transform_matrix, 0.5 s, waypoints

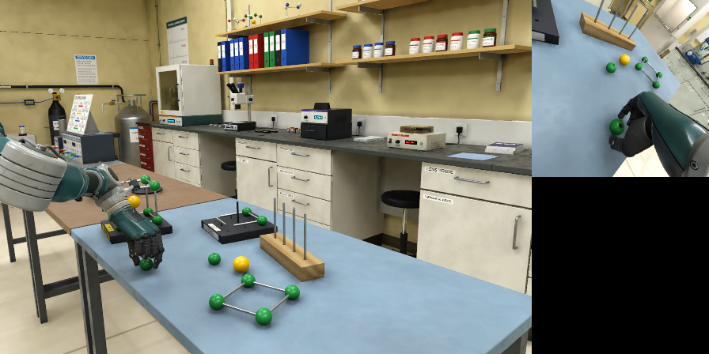R 382 -307 21, 0 0 -100, 58 -81 0, 22, tips 15 21 124, 15 72 125, 7 44 74, -10 40 66, -21 39 59. Base. Camera 102 -1274 421, 54 82 -20, 83 -55 -2
matrix: 0.812 0.583 -0.005 0.382 0.583 -0.812 -0.004 -0.307 -0.006 0.000 -1.000 0.021; gripper: 0.022; thumb: 0.015 0.021 0.124; index: 0.015 0.072 0.125; middle: 0.007 0.044 0.074; ring: -0.010 0.040 0.066; little: -0.021 0.039 0.059
base: 0.000 0.000 0.000

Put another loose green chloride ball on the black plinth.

matrix: 0.813 0.583 -0.005 0.382 0.583 -0.813 -0.004 -0.307 -0.006 0.000 -1.000 0.021; gripper: 0.015; thumb: 0.015 0.026 0.124; index: 0.015 0.066 0.125; middle: 0.006 0.044 0.074; little: -0.021 0.039 0.060
